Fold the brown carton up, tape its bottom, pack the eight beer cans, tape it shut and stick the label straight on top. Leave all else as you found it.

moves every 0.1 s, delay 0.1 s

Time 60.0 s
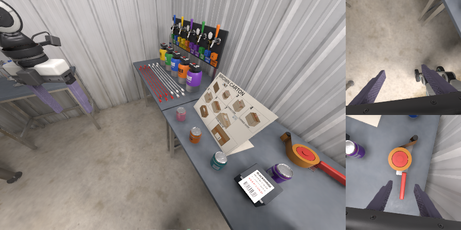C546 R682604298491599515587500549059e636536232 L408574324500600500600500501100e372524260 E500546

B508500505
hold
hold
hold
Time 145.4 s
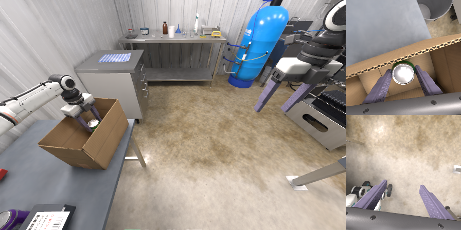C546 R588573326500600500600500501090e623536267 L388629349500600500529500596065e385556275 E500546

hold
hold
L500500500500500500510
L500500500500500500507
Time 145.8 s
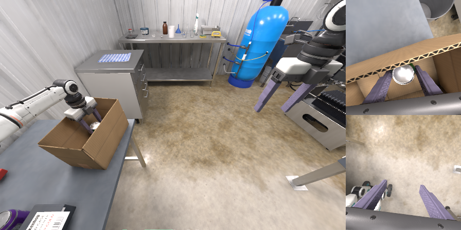C546 R588573326500600500600500501090e623536267 L388632349500600500529500596065e385556275 E500546

hold
hold
hold
hold
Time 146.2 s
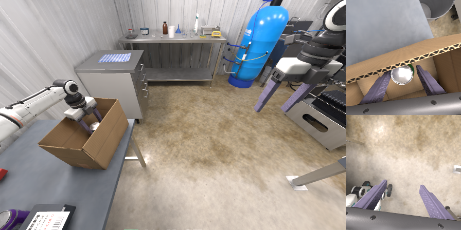C546 R588573326500600500600500501090e623536267 L388632349500600500529500596072e385557275 E500546

L500496500
L500473500
L500447500e492477500
L500435500e493471501
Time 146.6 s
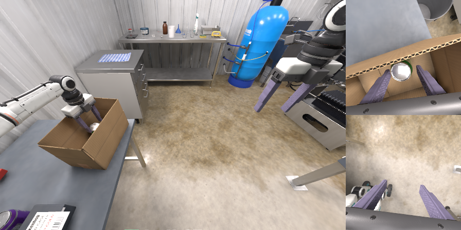C546 R588573326500600500600500501090e623536267 L389620350500600501529499596072e383552274 E500546

L500435499
L500435499
L496438497499499500500
L481453486499497502500
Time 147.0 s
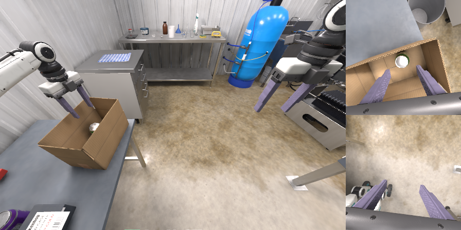C546 R588573326500600500600500501090e623536267 L387589348499600500528500596072e382541276 E500546

L464471474500495503500
L451487465500494504500
L447497462500494504500
L447501461500494505500
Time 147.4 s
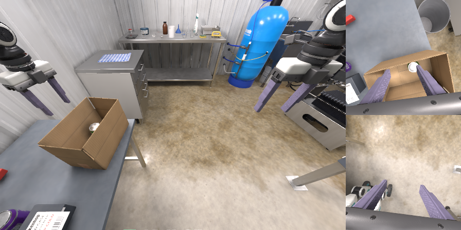C546 R588573326500600500600500501090e623536267 L369584335494600501520501598072e372538263 E500546

L447501461500494505500e478495461
L447500461500494505500
L447500461500493505500
L447500461500493505500
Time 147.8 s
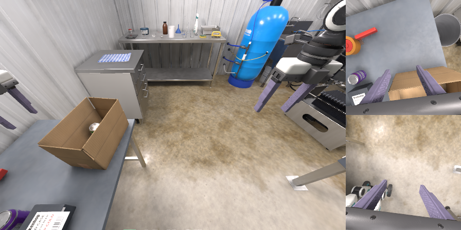C546 R588573326500600500600500501090e623536267 L346584318486599500511501599072e364537246 E500546

L446500461500493505500
L446500461500494505500
L447500461500494505500
L447499461500493505500
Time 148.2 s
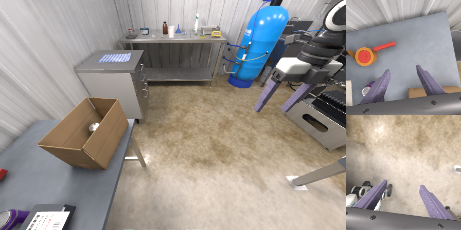C546 R588573326500600500600500501090e623536267 L320584298479598499500501600072e361536233 E500546

L447499461500493505500
L447500461500494505500
L447501462500494505500
L451510465500494505500
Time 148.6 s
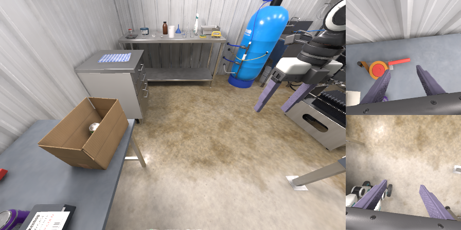C546 R588573326500600500600500501090e623536267 L297585281473596497490501599072e361535226 E500546

L459523470500495505500
L475542482
L491557494
L499564500
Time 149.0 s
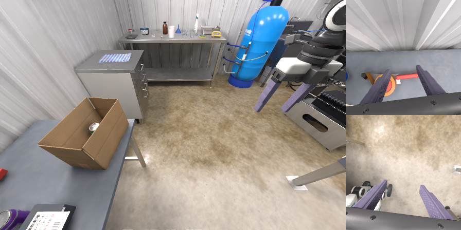C546 R588573326500600500600500501090e623536267 L288601275470595495487501599072e361536224 E500546

L501561500501499500500
L501537500
L501512500
hold
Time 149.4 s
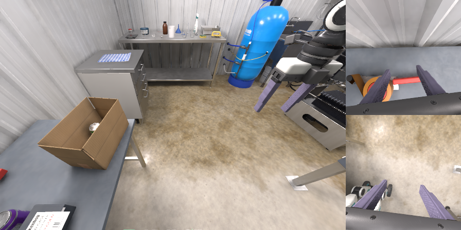C546 R588573326500600500600500501090e623536267 L288618274470595496486500599072e361538226 E500546

hold
hold
hold
B500500503
B500500511
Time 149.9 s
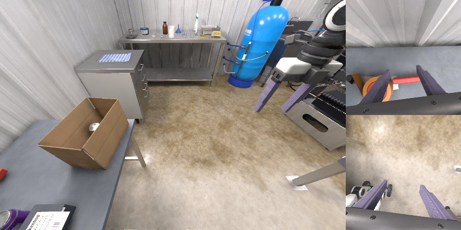C546 R588573326500600500600500501090e623536266 L288618275470595496486500599072e361538226 E500546

B500500523
R499500500 L499500499 B500500536
L499500498 B500500547
R499500501 B500500557
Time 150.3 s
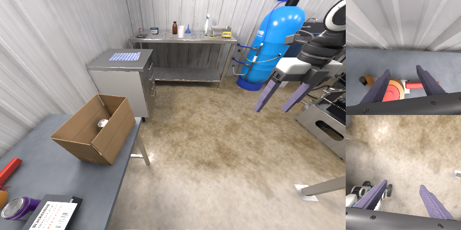C546 R588573326500600500600500501090e623536267 L288618274470595496486500599072e361538226 E500546

L499501499 B500500564
L499501499 B500500570
L500500499 B500500574
R499500500 B500500577
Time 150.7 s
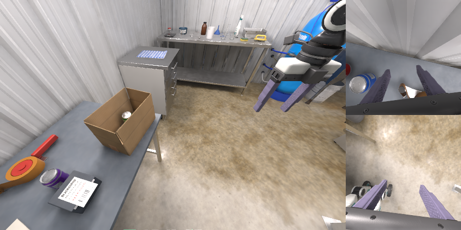C546 R587573326500600500600500501090e624536263 L288618274470595496486500599072e361537229 E500546

B500500576
B500500573
L500500500 B500500569
B500500563
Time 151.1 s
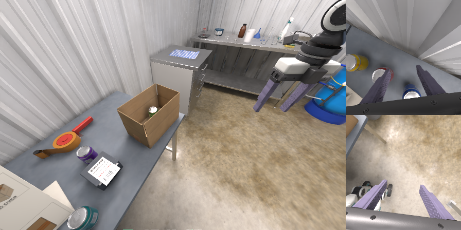C546 R587573326500600500600500501090e622536267 L288618274470595496486500599072e361537225 E500546

B500500554
R501500499 L501500501 B500500544
B500500533
B500500522
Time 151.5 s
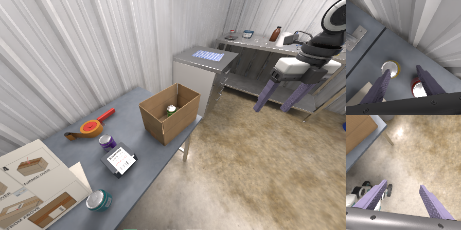C546 R587573326500600500600500501090e623536266 L288618274470595496486500599072e361537227 E500546

R501500500 L500499502
L500500503
R501500500 L501500502
hold
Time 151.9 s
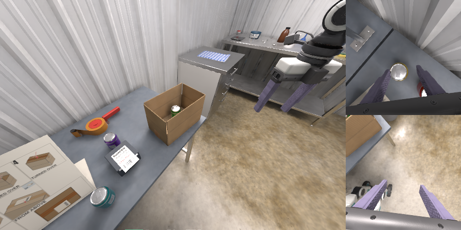C546 R588573326500600500600500501090e623536267 L288618275470595496486500599072e361538226 E500546

hold
L502513491500499500518
L504526484
L503527487500499500500
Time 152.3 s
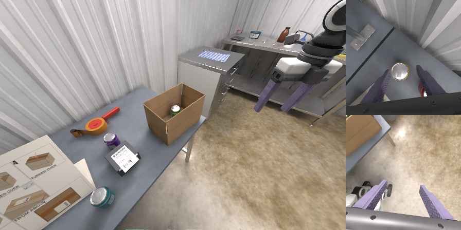C546 R588573326500600500600500501090e623536267 L289623271469595495485500599080e361537224 E500546

L501523494
L501521499
L500519500
L500511499
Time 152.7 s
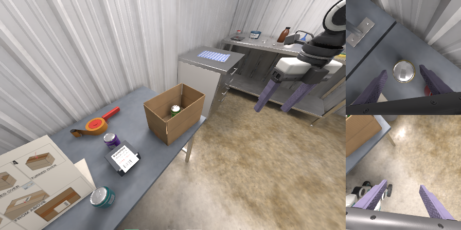C546 R588573326500600500600500501090e623536267 L289633270470595495484500599090e361539226 E500546

L500504500
hold
hold
L500499500500500500468
hold
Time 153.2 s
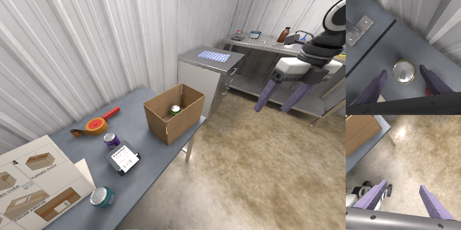C546 R588573326500600500600500501090e623536267 L289634270470595495484500599090e361540227 E500546

hold
hold
hold
hold
L500496501
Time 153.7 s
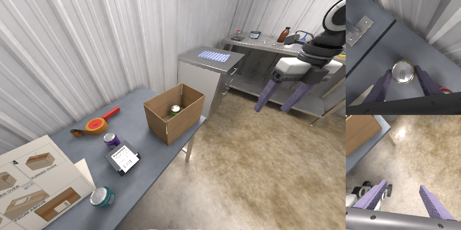C546 R588573326500600500600500501090e623536267 L289633270470595495484500599065e361540227 E500546

L501473507500501500490
L503448515500503500500
L505436523500504500500
L507437530500505501500
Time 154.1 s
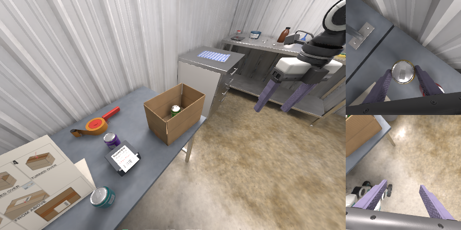C546 R588573326500600500600500501090e623536267 L290615276470595496488500599065e361537224 E500546

L509441535500507501500
L513443536500507500500
L523449537501508500500
L533457539501510501500
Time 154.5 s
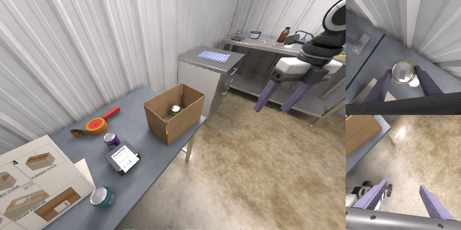C546 R588573326500600500600500501090e623536267 L297591291470595499499500600065e361537231 E500546

L544469538500511501500
L553481536500511500500
L559492534500511499500
L561499532500511499500
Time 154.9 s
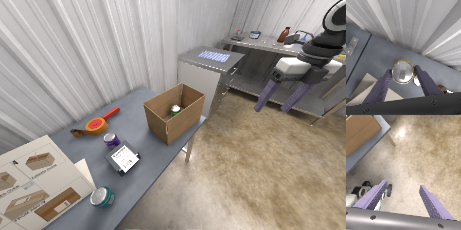C546 R588573326500600500600500501090e623536267 L318581307469595505515500599065e362537235 E500546

L563503531500511499500e501501511
L563503531500511499500e502500517
L563502530500510499500
L563502530500510499500
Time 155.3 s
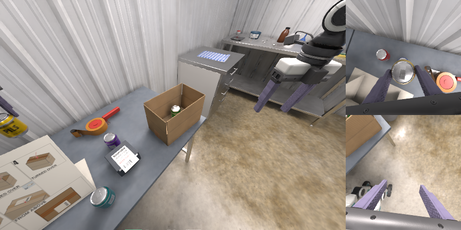C546 R588573326500600500600500501090e623536267 L345582321470595509531500595065e363538242 E500546

L563501530500510499500
L562499530500509500500
L562496529500507500500
L562494529500505500500e521500540
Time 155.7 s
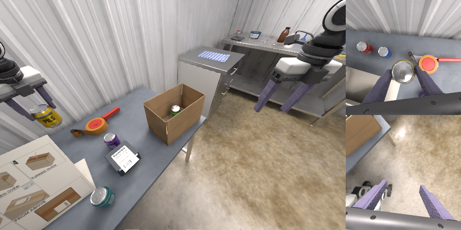C546 R588573326500600500600500501090e623536267 L372582334472595513543501590065e369540257 E500546

L562492528500504499500e525497541
L562490528500503499500e529492541
Re501499500 L562489528501502500500e531481538
Re499500500 L562487527e535472535
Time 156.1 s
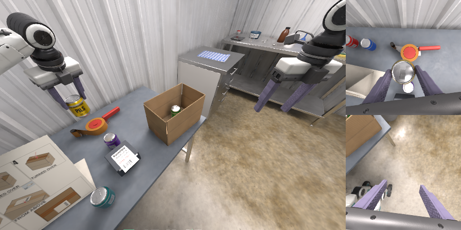C546 R588573326500600500600500501090e623537267 L399579346473595514547501588065e382536275 E500546

L561485526e540471534
L560484527e546474532
L561484527501499500500e553480531
L557486524
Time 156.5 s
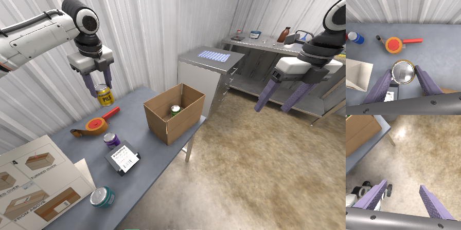C546 R588573326500600500600500501090e623536267 L426572358472595514546501589065e402525290 E500546

L536491515
L512497505
hold
hold
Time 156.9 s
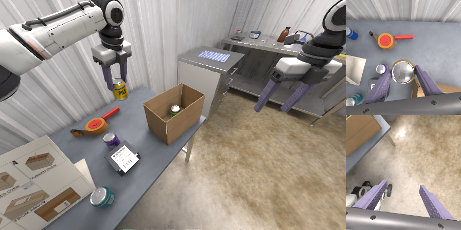C546 R588573326500600500600500501090e623536267 L435570362472595514546500589065e411524294 E500546

hold
hold
B500500495
B500500483
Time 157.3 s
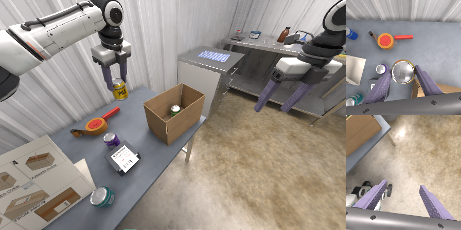C546 R588573326500600500600500501090e623536267 L435570362472595514546500589065e411524293 E500546

B500500466
R502500499 L502499500 B500500451
R503500499 L503499500 B500500441
B500500436
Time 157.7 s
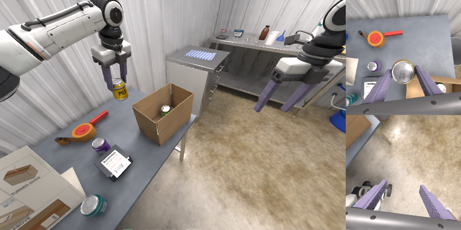C546 R588573325500600500600500501090e623536266 L435570362472595514546500589065e411524294 E500546

R500500499 B500500436
B500500443
B500500455
B500500470
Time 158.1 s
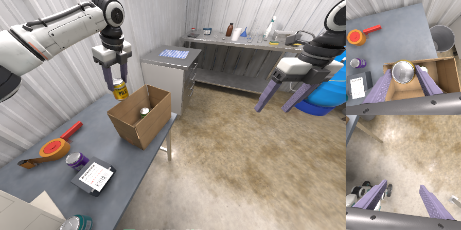C546 R588573325499600500600501501090e623536266 L435570362472595514546500589065e411524294 E500546

R499500501 L498499500
R498500501 L497499499
hold
hold
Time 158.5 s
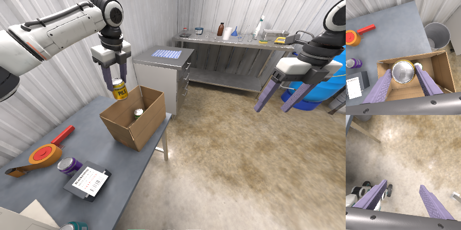C546 R588573326500600500600500501090e623536267 L435570362472595514546500589065e411524293 E500546

R501500500
L501499500
hold
hold
hold
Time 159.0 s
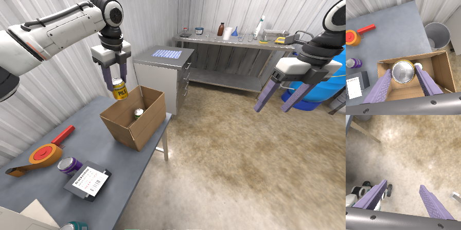C546 R588573326500600500600500501090e623536267 L435570362472595514546500589065e411524293 E500546

L501522499
L502546498
L501557498
L501555499
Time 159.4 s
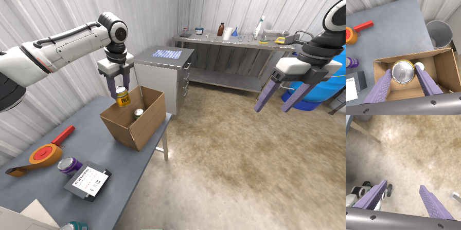C546 R588573326500600500600500501090e623536267 L435586361472595514546500589065e408532293 E500546

L501553500e497523499
L501549500e499520499
L500542500e500518499
L500536500
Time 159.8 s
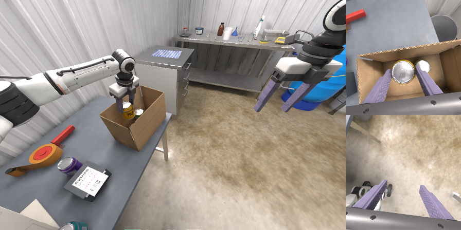C546 R588573326500600500600500501090e623536267 L435610361472595514546500589065e408542293 E500546

L500533500
L500533499
L501530499
L501526500
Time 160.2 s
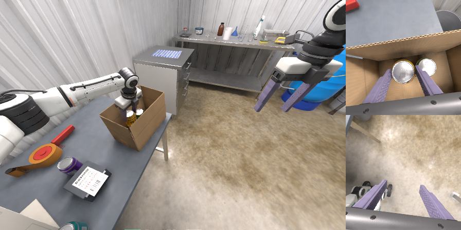C546 R588573326500600500600500501090e623536267 L436624361472595514546500589065e409549293 E500546

L501524500
L500522500
L500513500
hold
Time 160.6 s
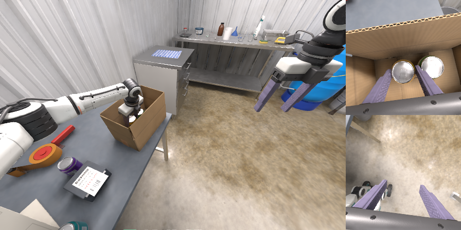C546 R588573326500600500600500501090e623536267 L436632361472595514546500589065e410554292 E500546

hold
hold
L500500500500500499510
L500500500500500499507
hold
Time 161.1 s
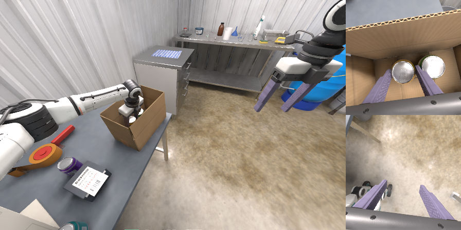C546 R588573326500600500600500501090e623536267 L436632361473595514546500589065e410554292 E500546

hold
hold
hold
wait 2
L500484500e498489502
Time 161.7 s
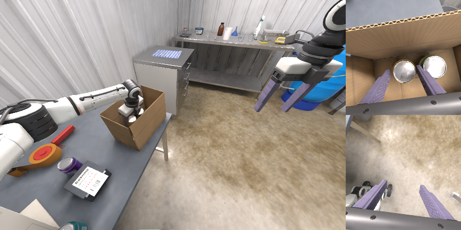C546 R588573326500600500600500501090e623536267 L436632361473595514546500589072e410554292 E500546

L500457500e494475503
L499437500
L500433500
L496434498
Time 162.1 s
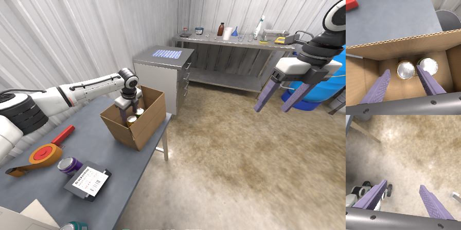C546 R588573326500600500600500501090e623536267 L435612361473595515546499589072e407542293 E500546

L490438493
L476453484499499500500
L458477472499499499500e459490477
L447495465499499499500e449496466
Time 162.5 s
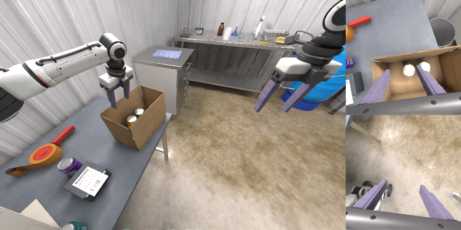C546 R588573326500600500600500501090e623536267 L428589357473595514546499589072e396534287 E500546

L443501462498499498500
L444502462498499498500
L444501462498498498500
L443501462
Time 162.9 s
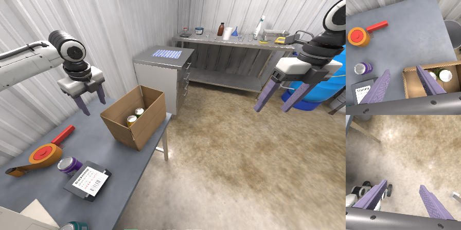C546 R588573326500600500600500501090e623536267 L404589340476596513545499589072e376535268 E500546

L444501463499499499500
L445501463498499499500
L444500463498499498500
L444501463499498498500
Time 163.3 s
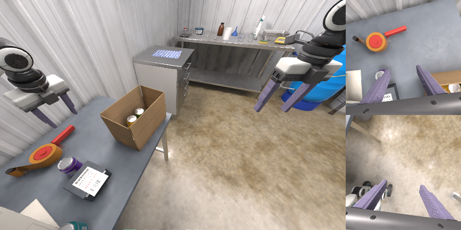C546 R588573326500600500600500501090e623536267 L380589324478597511543499590072e364536245 E500546

L444501463499498499500
L444500463499499499500
L444500463499499499500
L444500462498499499500
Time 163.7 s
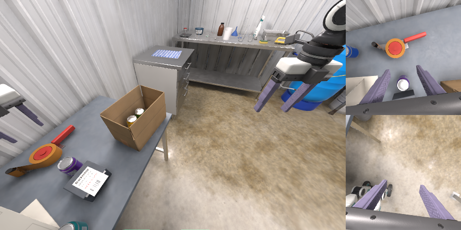C546 R588573326500600500600500501090e623536267 L355589307480598510541499591072e361535224 E500546

L445500463499499499500
L444500463499499499500e501501473
L444500463499499499500e501503479
L444500463499499499500e501501486
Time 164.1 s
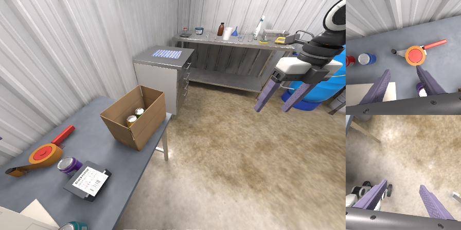C546 R588572326500600500600500501090e623536267 L327588288483598508540499592072e361535212 E500546

L444500463499499499500e500500492
L444501463499499499500
L444503463499499499500
L454516470499499500500
